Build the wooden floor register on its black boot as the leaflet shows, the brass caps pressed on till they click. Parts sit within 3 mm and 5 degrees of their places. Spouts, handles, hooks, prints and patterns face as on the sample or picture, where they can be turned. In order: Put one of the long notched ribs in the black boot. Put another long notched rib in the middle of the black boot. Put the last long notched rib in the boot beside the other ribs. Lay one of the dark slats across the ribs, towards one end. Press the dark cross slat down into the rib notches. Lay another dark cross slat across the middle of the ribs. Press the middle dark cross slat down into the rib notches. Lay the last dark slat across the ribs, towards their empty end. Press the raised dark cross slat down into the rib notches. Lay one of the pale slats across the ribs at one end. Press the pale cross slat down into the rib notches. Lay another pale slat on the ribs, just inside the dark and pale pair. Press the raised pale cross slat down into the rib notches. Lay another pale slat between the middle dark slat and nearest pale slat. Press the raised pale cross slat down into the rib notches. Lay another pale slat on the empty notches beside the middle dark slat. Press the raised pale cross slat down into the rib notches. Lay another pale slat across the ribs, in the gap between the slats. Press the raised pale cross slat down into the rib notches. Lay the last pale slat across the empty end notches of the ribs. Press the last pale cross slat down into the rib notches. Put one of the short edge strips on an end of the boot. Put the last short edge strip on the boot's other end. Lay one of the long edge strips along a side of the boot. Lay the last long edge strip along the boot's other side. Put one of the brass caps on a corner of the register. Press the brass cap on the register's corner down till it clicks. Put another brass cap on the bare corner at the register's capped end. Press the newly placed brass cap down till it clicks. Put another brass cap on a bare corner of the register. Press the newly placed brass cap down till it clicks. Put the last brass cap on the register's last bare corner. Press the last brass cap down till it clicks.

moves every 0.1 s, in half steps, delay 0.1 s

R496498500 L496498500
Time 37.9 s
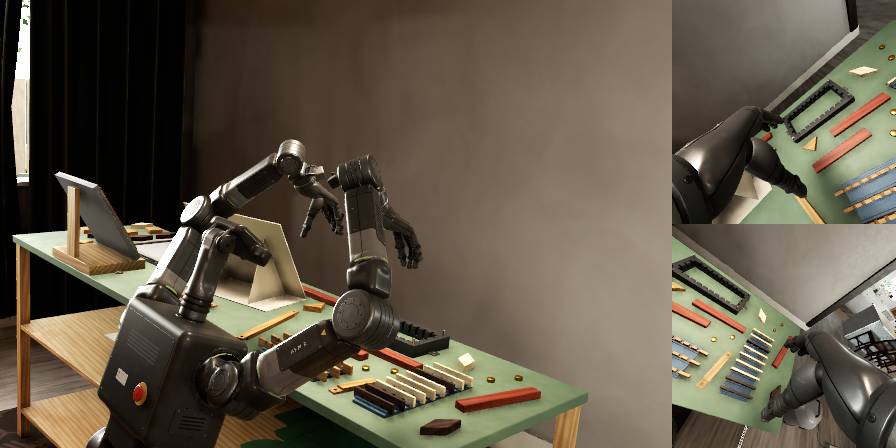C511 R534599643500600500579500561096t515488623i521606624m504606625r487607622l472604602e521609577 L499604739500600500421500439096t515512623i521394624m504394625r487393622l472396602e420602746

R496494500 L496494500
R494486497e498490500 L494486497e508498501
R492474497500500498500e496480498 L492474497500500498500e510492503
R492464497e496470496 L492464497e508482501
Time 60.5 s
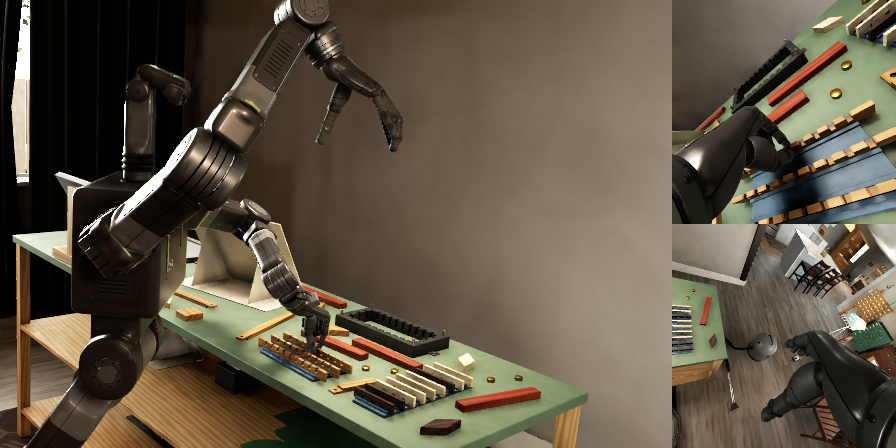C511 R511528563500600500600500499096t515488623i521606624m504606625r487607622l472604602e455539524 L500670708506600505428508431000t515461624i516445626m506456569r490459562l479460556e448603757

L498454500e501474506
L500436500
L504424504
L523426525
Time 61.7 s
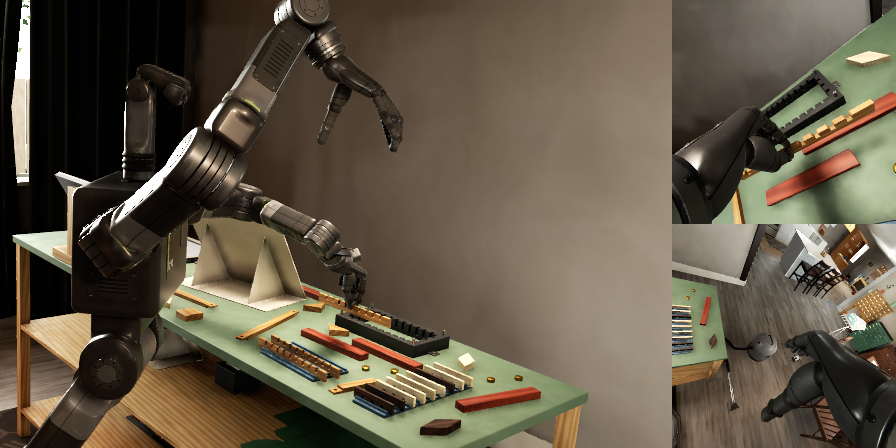C511 R511528563500600500600500499096t515488623i521606624m504606625r487607622l472604602e455539524 L527649735505600505429507430000t515461624i516445626m506456569r490458561l479460555e444591762

L577498581500498498500
L579498581
L579498581
L577500581502498498500
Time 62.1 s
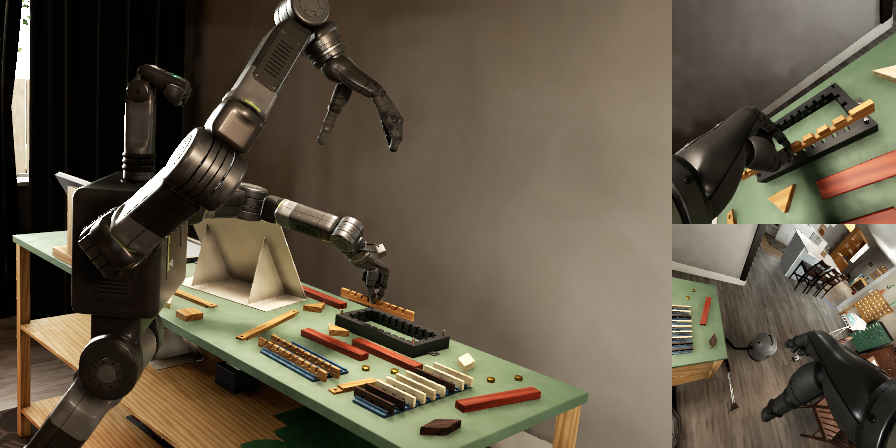C511 R511528563500600500600500499096t515488623i521606624m504606625r487607622l472604602e455539524 L543649753505600505430507429000t515461624i516445626m506456569r490458561l479460555e450591759

L572506575
L556524557
L538542539
L518544518
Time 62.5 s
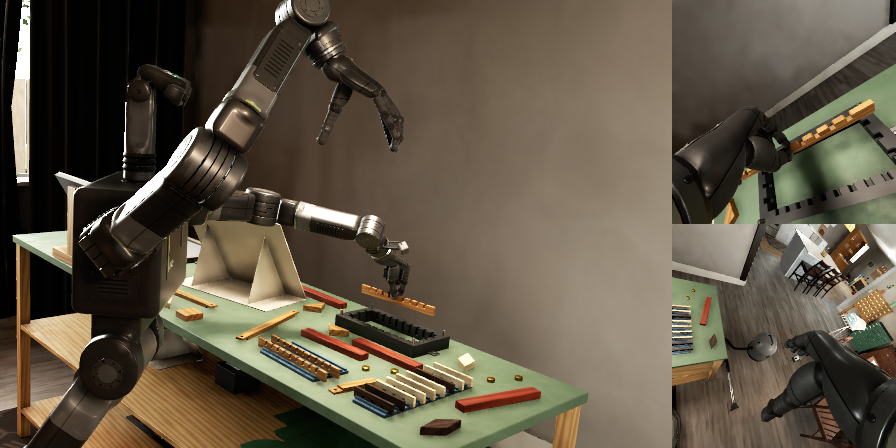C511 R511528563500600500600500499096t515488623i521606624m504606625r487607622l472604602e455539524 L556652767505600505431507428000t515461624i516445626m506456569r490458561l479460555e459594753

L506530505
L498516500
L496508498
L498502498
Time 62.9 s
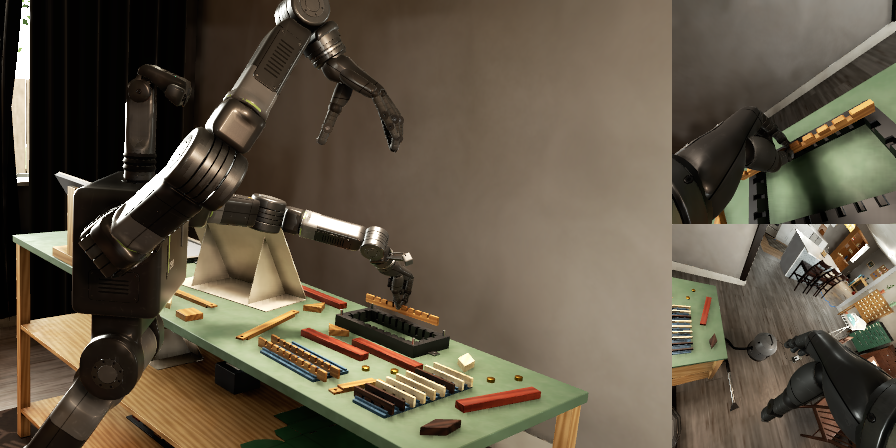C511 R511528563500600500600500499096t515488623i521606624m504606625r487607622l472604602e455539524 L558658769505600505431508428000t515461624i516445626m506456569r490458561l479460555e460597751

hold
hold
L498498498
hold
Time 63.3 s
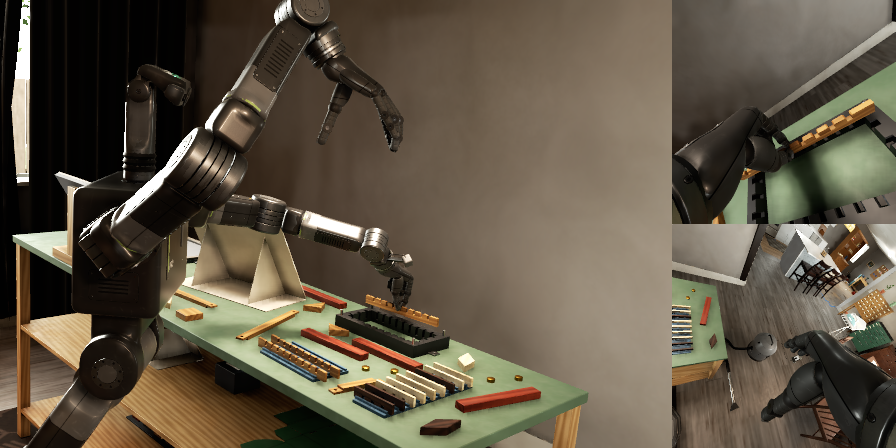C511 R511528563500600500600500499096t515488623i521606624m504606625r487607622l472604602e455539524 L558659768506600506431508428000t515461624i516445626m506456569r490458561l479460555e460597751

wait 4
L496496498
hold
hold
hold
L498498498500500502500
L498502496502500502500
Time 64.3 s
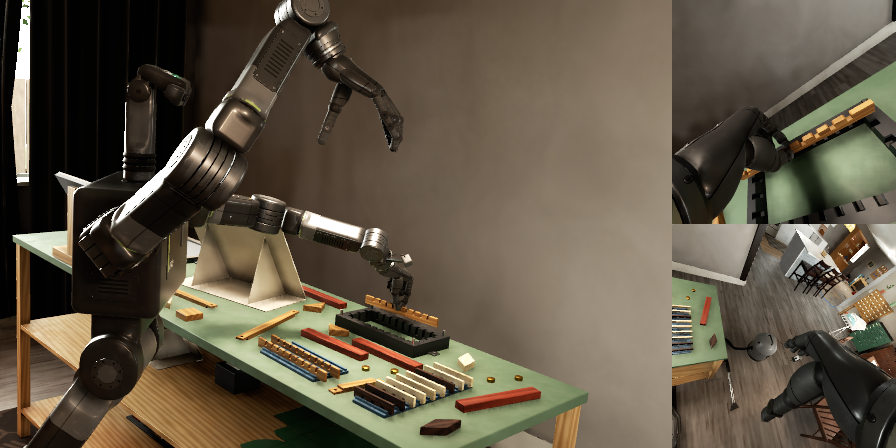C511 R511528563500600500600500499096t515488623i521606624m504606625r487607622l472604602e455539524 L558659768505600506431508428000t515461624i516445626m506456569r490458561l479460555e460597751

L496502496504500502500
L496504496504500502500e504492496
L496502496504500502500e504494496
L496500496504500502500
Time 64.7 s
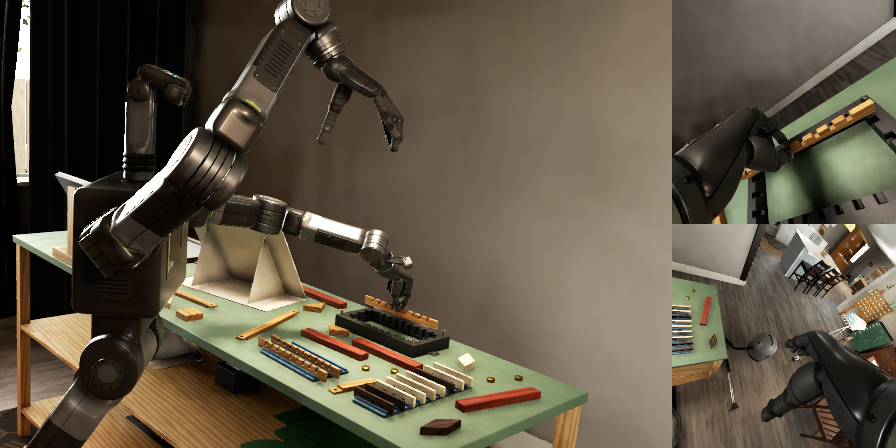C511 R511528563500600500600500499096t515488623i521606624m504606625r487607622l472604602e455539524 L558660768503600508431508428000t515461624i516445626m506456569r490458561l479460555e461596750

L494504495504500504500
L496504498
L498504498502500502500
L498504498
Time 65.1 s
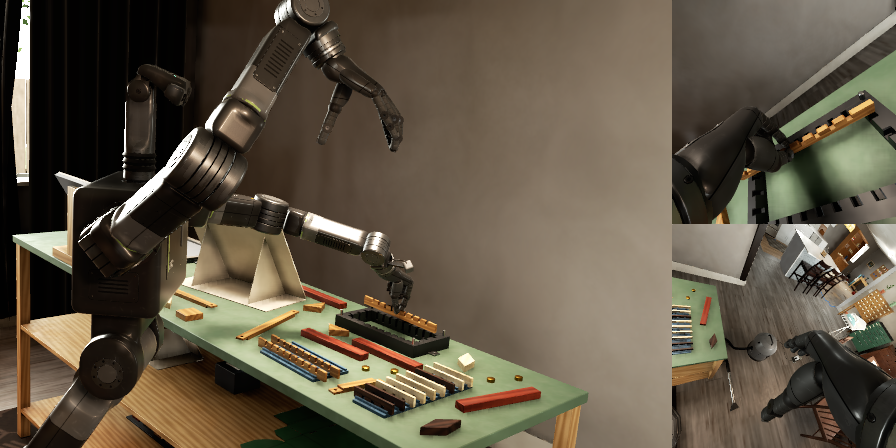C511 R511528563500600500600500499096t515488623i521606624m504606625r487607622l472604602e455539524 L557661767501600509430508429000t515461624i516445626m506456569r490458561l479460555e462597750

L498504498
hold
hold
hold
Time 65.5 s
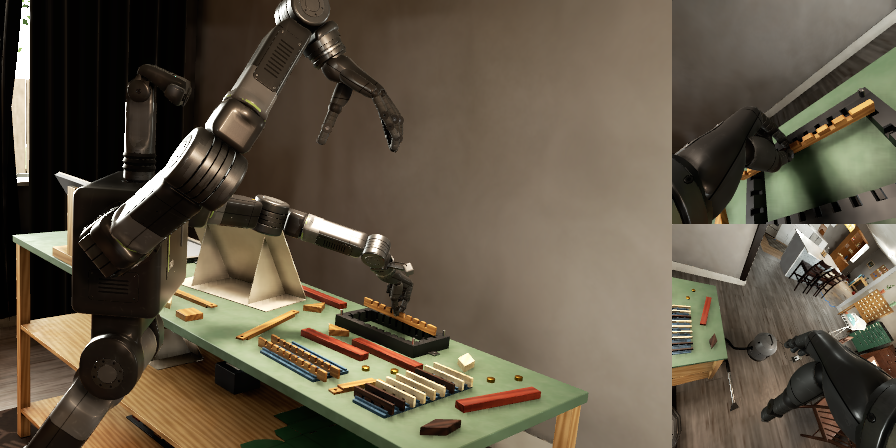C511 R511528563500600500600500499096t515488623i521606624m504606625r487607622l472604602e455539524 L557663767501600510430508429000t515461624i516445626m506456569r490458561l479460555e462597749

L498498498
hold
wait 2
L498502498502500500500
L498506498
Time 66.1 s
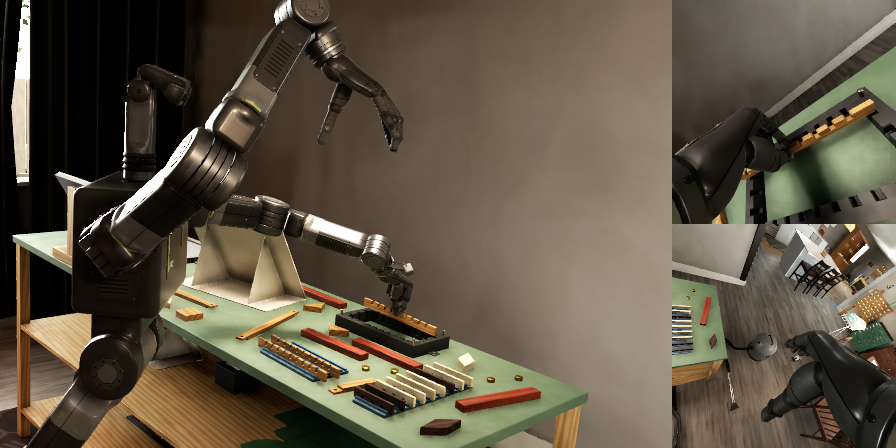C511 R511528563500600500600500499096t515488623i521606624m504606625r487607622l472604602e455539524 L557663767501600510430508429000t515461624i516445626m506456569r490458561l479460555e462597749

L500510498
L500508498
L500504496
L500500496
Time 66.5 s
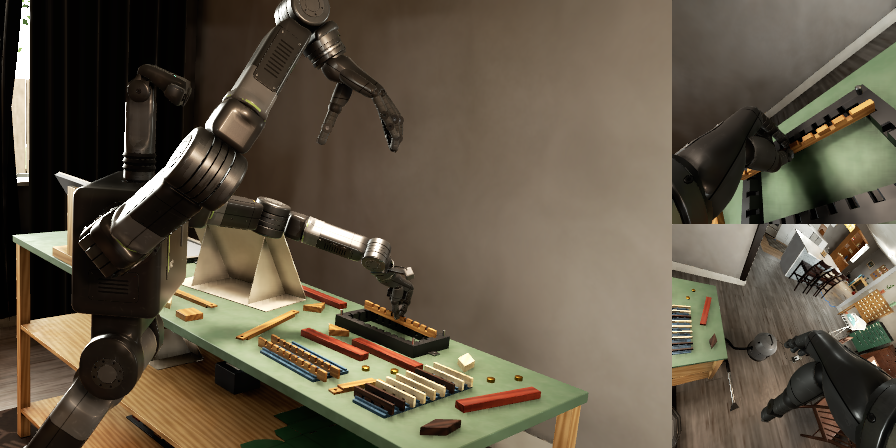C511 R511528563500600500600500499096t515488623i521606624m504606625r487607622l472604602e455539524 L558665767501599511430508429000t515461624i516445626m506456569r490458561l479460555e463598748

L500500496498500498500
L498504498496500496500
L496506500494500495500
L496508500
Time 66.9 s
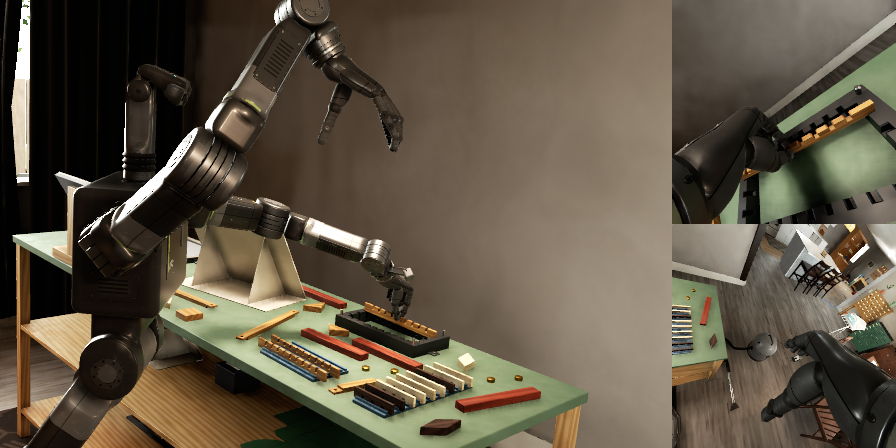C511 R511528563500600500600500499096t515488623i521606624m504606625r487607622l472604602e455539524 L558666767503600508431508428000t515461624i516445626m506456569r490458561l479460555e462599749

L498508500498500498500
L498510500
L498510500
L498508500
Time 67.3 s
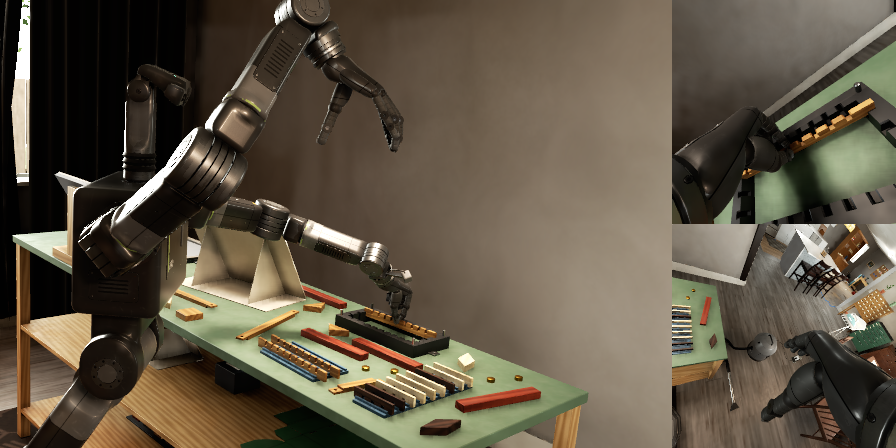C511 R511528563500600500600500499096t515488623i521606624m504606625r487607622l472604602e455539524 L558669767503600508431508428000t515461624i516445626m506456569r490458561l479460555e462600748

L498504498
hold
hold
hold
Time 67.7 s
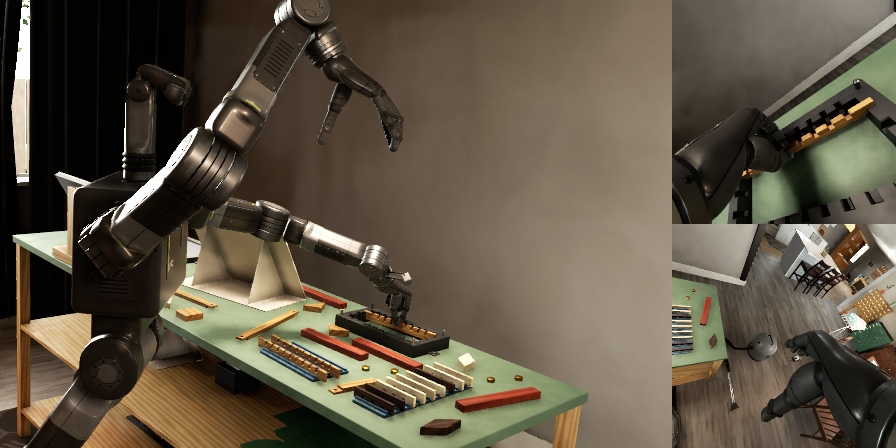C511 R511528563500600500600500499096t515488623i521606624m504606625r487607622l472604602e455539524 L557670767503600508431508428000t515461624i516445626m506456569r490458561l479460555e462601748

Lt501498499i500502499
Lt499500500i500501500
Lt500501500i500499500
Lt500502500i500498500
L498496500t501502500i500497500
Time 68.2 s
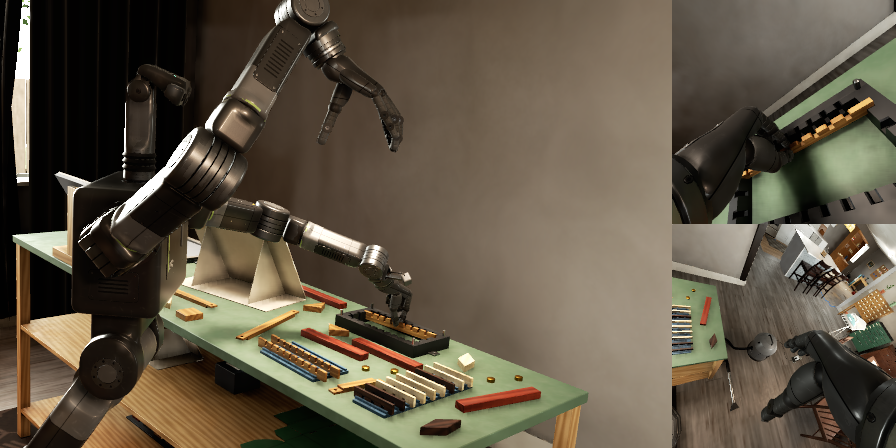C511 R511528563500600500600500499096t515488623i521606624m504606625r487607622l472604602e455539524 L558670767503600508431508428000t514462625i516444626m506456569r490458561l479460555e462601748

Lt500503500i499497500
Lt500505500i499496500m500500502r500500502l500500502
Lt500504500m500501503r500501503l500501502
Lm500501503l500501503
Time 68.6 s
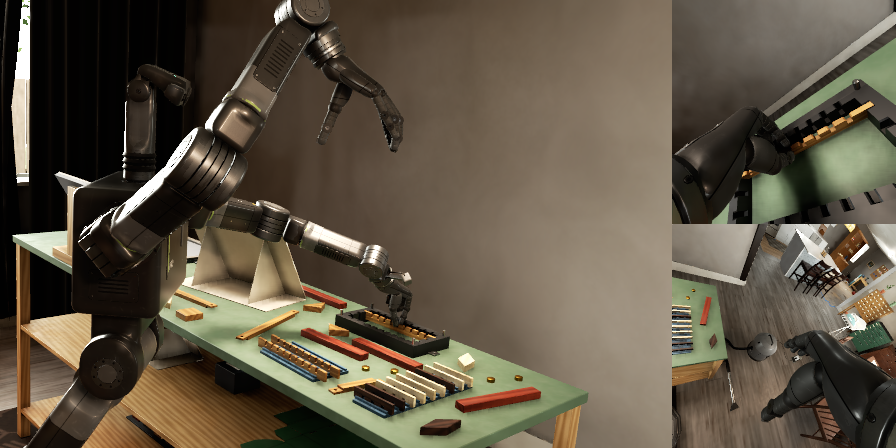C511 R511528563500600500600500499096t515488623i521606624m504606625r487607622l472604602e455539524 L558670767503600508431508428003t515466624i516441626m506456570r490459562l478460556e462601748

Lm500500502r500501503
Lm500500502
Ll501500501
hold
Lm500500501
hold
L498492500t500502500i500498500
L498480498
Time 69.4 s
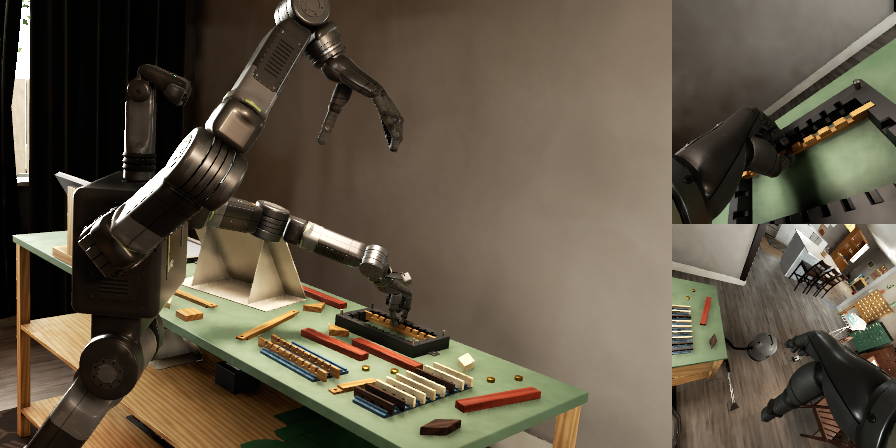C511 R511528563500600500600500499096t515488623i521606624m504606625r487607622l472604602e455539524 L558670767503600508431508428005t515468624i515439626m506457574r491460566l479461559e462601748

L498466498
L498456498
L498450498
L498442498
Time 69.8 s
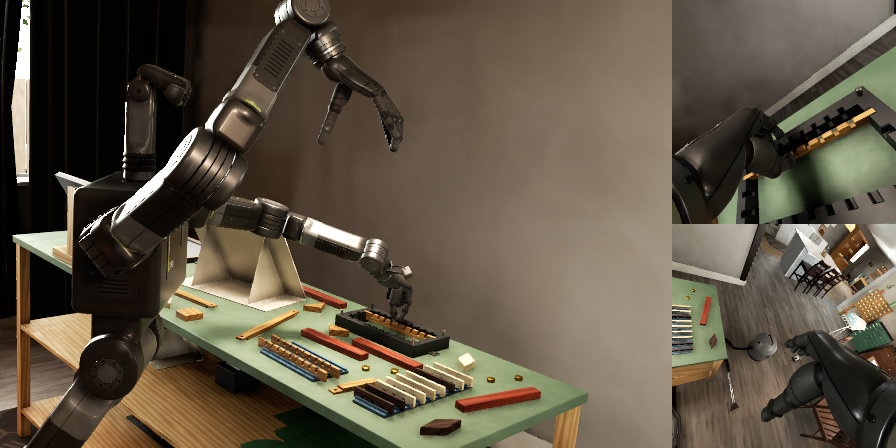C511 R511528563500600500600500499096t515488623i521606624m504606625r487607622l472604602e455539524 L558664767503600508431508428008t515470624i515437626m506457574r491460566l479461559e461598750

L498442500
L498450500
L498466498e500482504
hold
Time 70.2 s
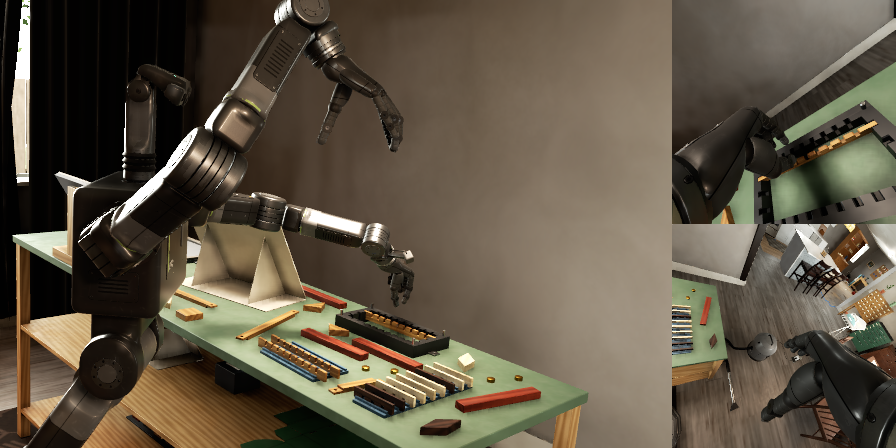C511 R511528563500600500600500499096t515488623i521606624m504606625r487607622l472604602e455539524 L558654767504600508431508428008t515470624i515437626m506457574r491460566l479461559e460595752

L498494500
hold
hold
B496500495
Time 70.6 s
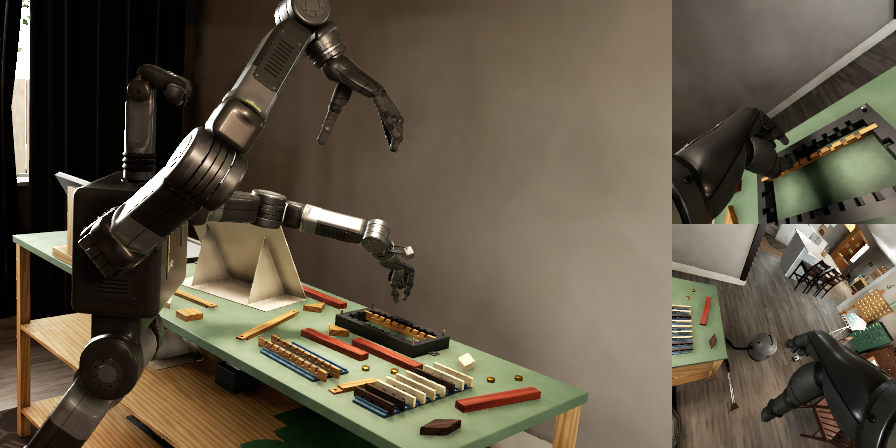C511 R511528563500600500600500499096t515488623i521606624m504606625r487607622l472604602e455539524 L558652767503600508431508428008t515470624i515437626m506457574r491460566l479461559e460593752

B485501481
B471502463
B463503452
B463502453
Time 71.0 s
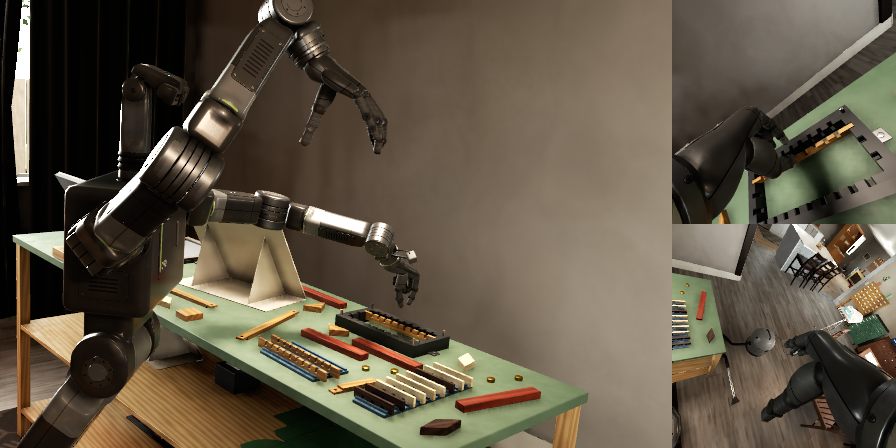C511 R496528555500600500600500490096t515488623i521606624m504606625r487607622l472604602e436539521 L560653755504600507425508435008t515470624i515437626m506457574r491460566l479461559e460593748

B473501466
hold
L516510498
hold
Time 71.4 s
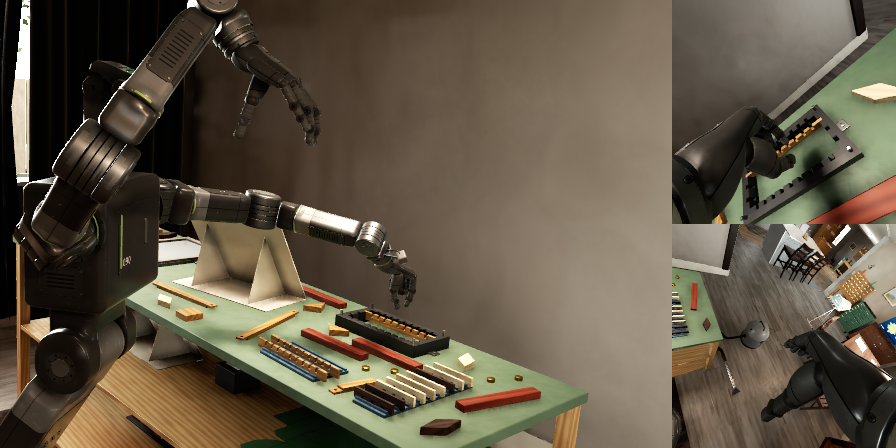C511 R481527550501600500599499484096t515488623i521606624m504606625r487607622l472604602e422539520 L558651746505600507421508439008t515470624i515437626m506457574r491460566l479461559e461593744

hold
hold
hold
hold
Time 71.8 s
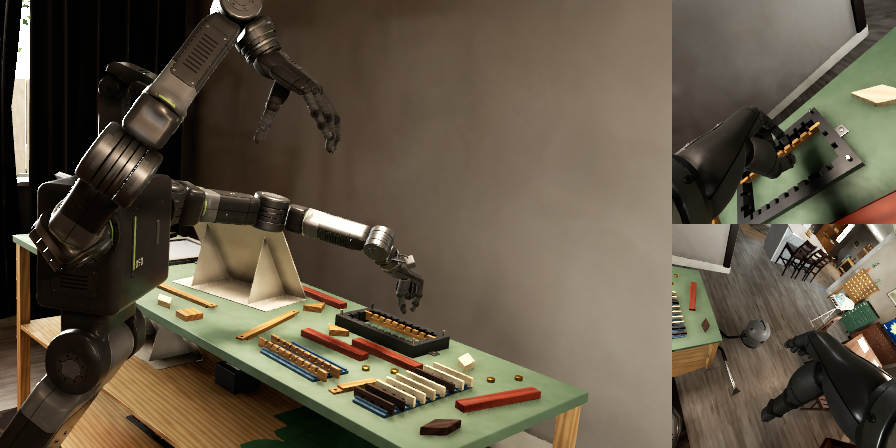C511 R485528550500600500599500484096t515488623i521606624m504606625r487607622l472604602e423539520 L560653745504600507421508439008t515470624i515437626m506457574r491460566l479461559e461593744

hold
hold
hold
L489498491
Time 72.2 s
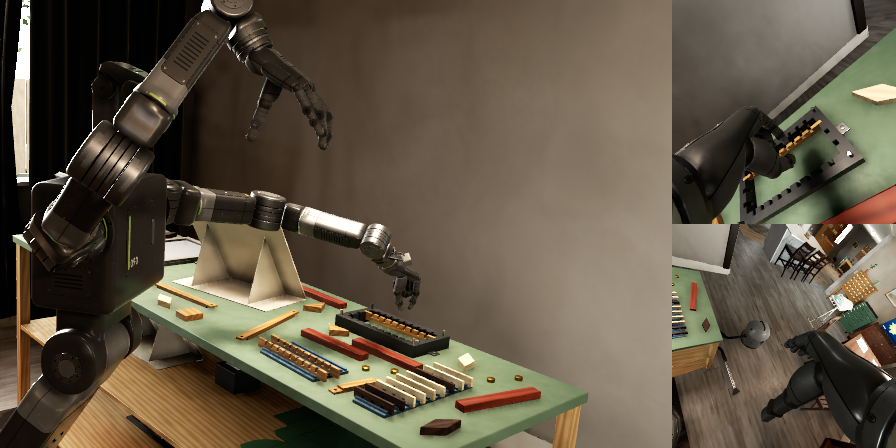C511 R484528550500600500599500484096t515488623i521606624m504606625r487607622l472604602e423539520 L560652745504600507421508439008t515470624i515437626m506457574r491460566l479461559e461593744

L470496482
L451496472500498498500
L440498463500496500500
L429498450498496500500
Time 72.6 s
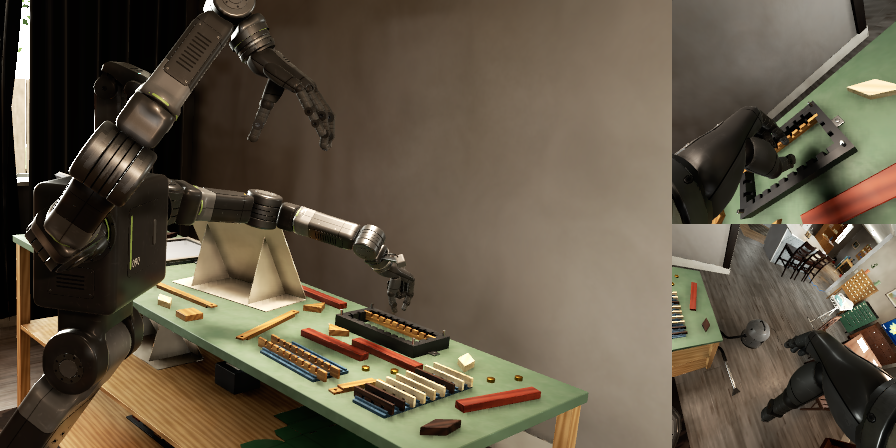C511 R484528550500600500599500484096t515488623i521606624m504606625r487607622l472604602e423539520 L551652740505600507422508438008t515470624i515437626m506457574r491460566l479461559e456593749

L420498443498496500500
L412498440498496500500
L408500439
L408498439500496500500
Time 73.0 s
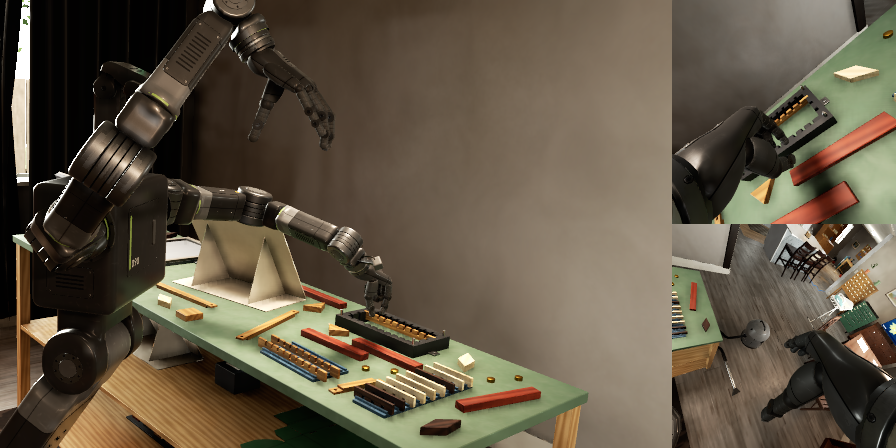C511 R484528550500600500599500484096t515488623i521606624m504606625r487607622l472604602e423539520 L535652729506600506423508436008t515470624i515437626m506457574r491460566l479461559e449593755

L406500439500494502500e482492514
L408500437498494502500
L410498439
L410498438498496500500
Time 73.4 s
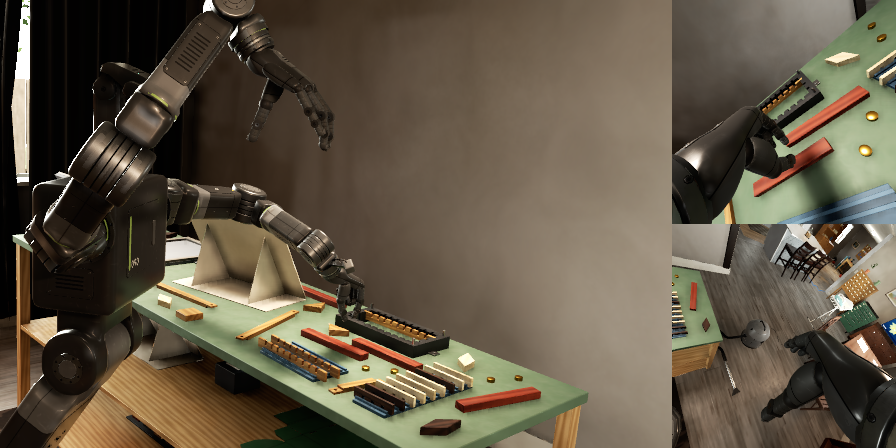C511 R484528550500600500599500484096t515488623i521606624m504606625r487607622l472604602e423539520 L516653716506600506426508434008t515470624i515437626m506457574r491460566l479461559e445592757

L410500439
L414504440500496502500
L418510444500496502500
L438526457
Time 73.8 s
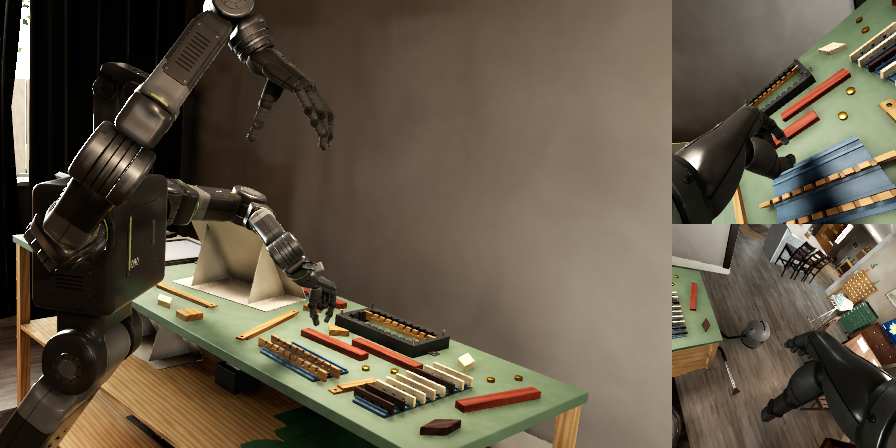C511 R484528550500600500599500484096t515488623i521606624m504606625r487607622l472604602e423539520 L501653706506600506427508432008t515470624i515437626m506457574r491460566l479461559e446594757

L459542471498498500500
L479540486
L493528495
L498516500
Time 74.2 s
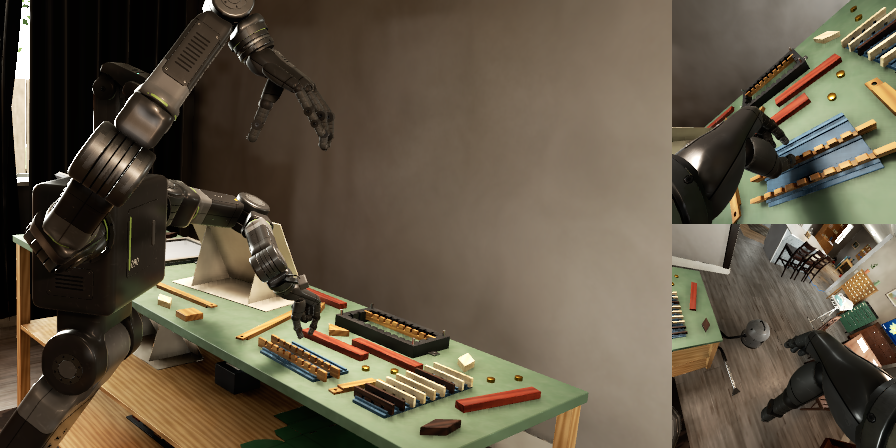C511 R484528550500600500599500484096t515488623i521606624m504606625r487607622l472604602e423539520 L493661701506600505428508431008t515470624i515437626m506457574r491460566l479461559e448599754

L498508500
L500502500
hold
hold
hold
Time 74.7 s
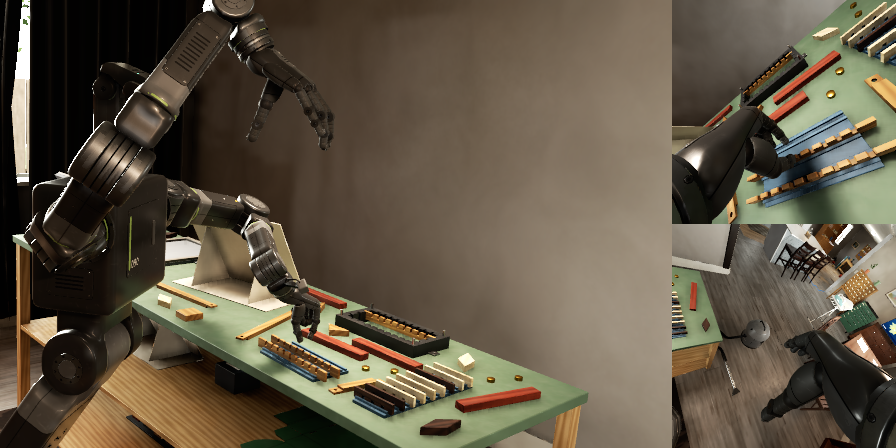C511 R484528550500600500599500484096t515488623i521606624m504606625r487607622l472604602e423539520 L493662701506600505428508431008t515470624i515437626m506457574r491460566l479461559e448600754

L498512498
L496526498e507504493
L496534498
L498530500502500500500
L498528500
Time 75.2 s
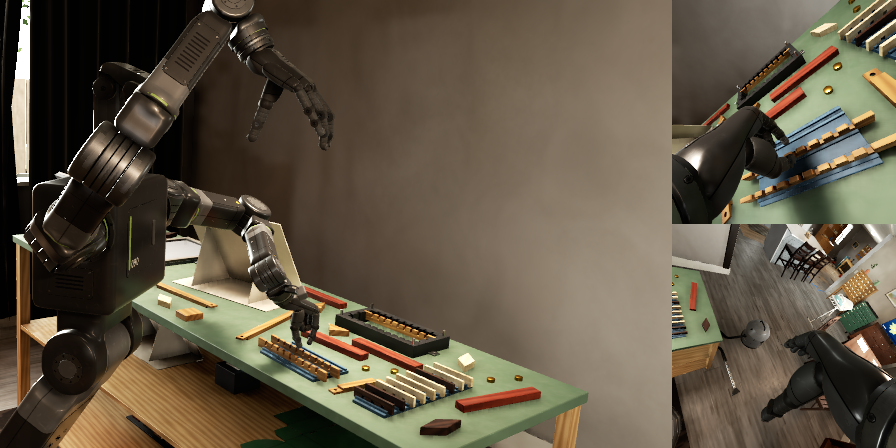C511 R484528550500600500599500484096t515488623i521606624m504606625r487607622l472604602e423539520 L493667701506600505428508431008t515470624i515437626m506457574r491460566l479461559e449600753

L498524500
L500514500
hold
hold
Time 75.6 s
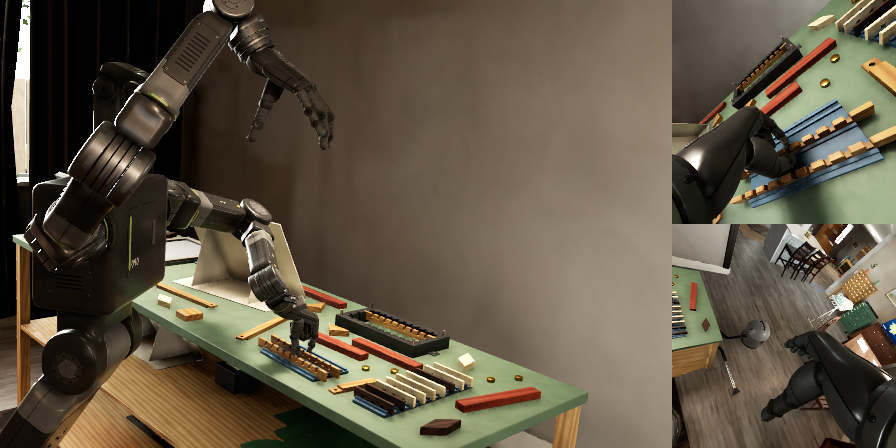C511 R484528550500600500599500484096t515488623i521606624m504606625r487607622l472604602e423539520 L493672701505600506428508431008t515470624i515437626m506457574r491460566l479461559e449603752

hold
Lt500494500i500505500
hold
Lt500494500i500506500
Lt500495500i501506500
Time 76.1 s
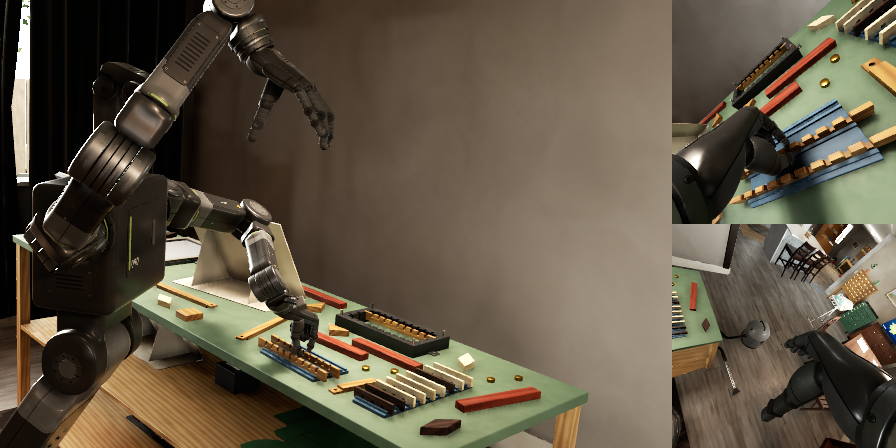C511 R484528550500600500599500484096t515488623i521606624m504606625r487607622l472604602e423539520 L493672701505600506428508431000t515464625i516442626m506457574r491460566l479461559e449603752

Lt500495500i501506500
Lt500495500i501506500
Lt501497498i501505498
Lt501496498i501506498m500500497r500500498l500500498
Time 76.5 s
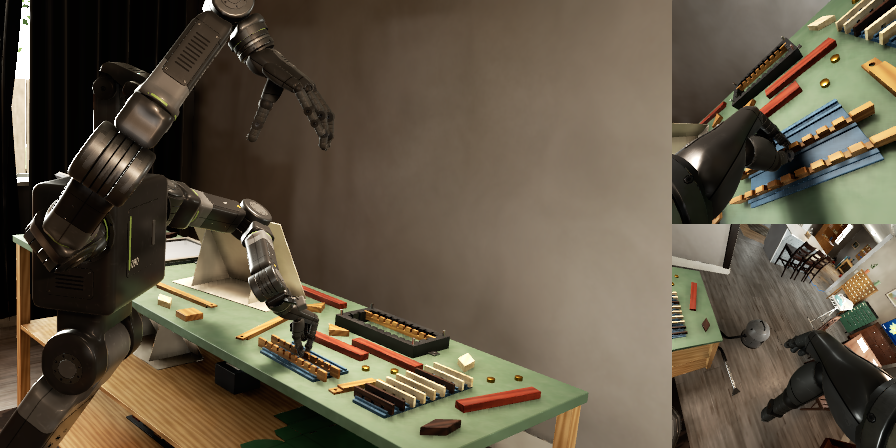C511 R484528550500600500599500484096t515488623i521606624m504606625r487607622l472604602e423539520 L493672701506600506428508431000t515462625i516446626m506457574r491460566l479461559e449603752

Li501504498r500500497
Li500502499m500500497l500500498
Li500501499m500500497r499500497l500499498
hold
hold
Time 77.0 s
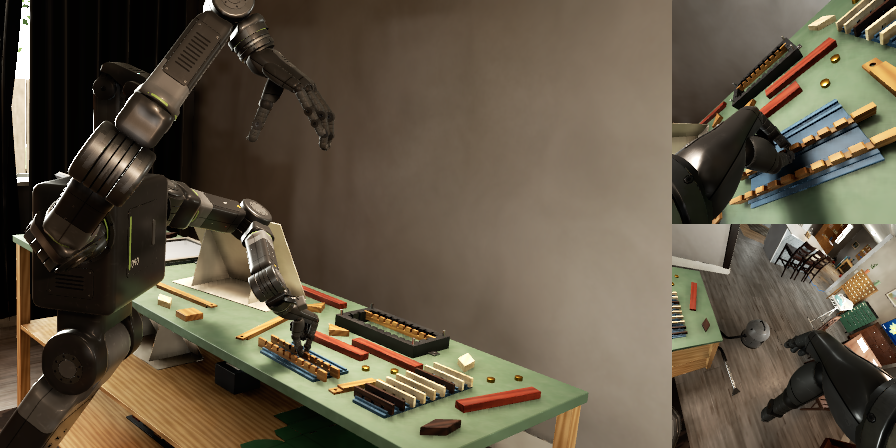C511 R484528550500600500599500484096t515488623i521606624m504606625r487607622l472604602e423539520 L493672701506600506428508431000t515464625i517448626m506457570r490460562l479460556e449603752

L498500500
hold
Li500501499m500499499r500499499l500500499
hold
hold
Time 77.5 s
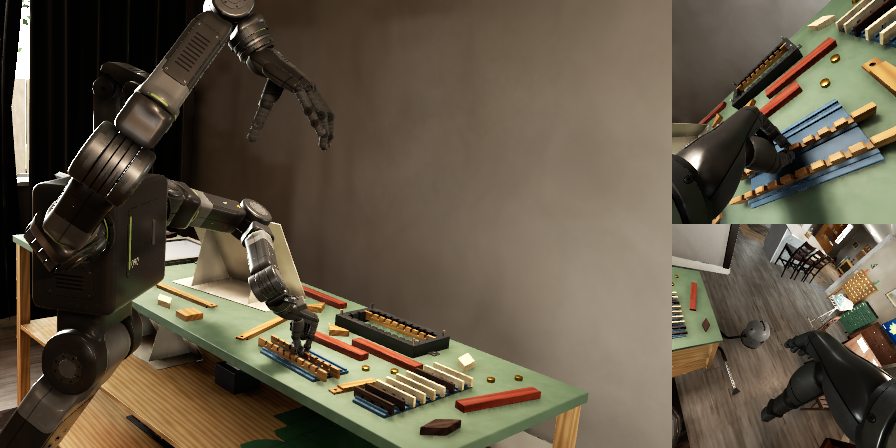C511 R484528550500600500599500484096t515488623i521606624m504606625r487607622l472604602e423539520 L493672701506600506428508431000t515464625i517448626m506456569r490459561l478460555e449603752

L498488500
L498476500
L500464498
L500456498
